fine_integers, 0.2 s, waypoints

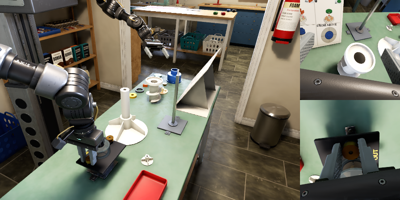R 393 -445 844, 0 0 -100, -98 20 0, 27. L 549 246 985, 53 -74 -41, -76 -63 17, 110. Base. Camera 649 -891 1356, -11 86 -51, 99 14 2
39275,-44456,84361,-19881,24322,7,2676,54929,24594,98491,20772,-8404,12149,11000,0,0,0

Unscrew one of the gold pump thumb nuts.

39456,-44313,84445,-25338,18570,11,1594,54948,24625,98483,20770,-8402,12149,11000,4,0,-2
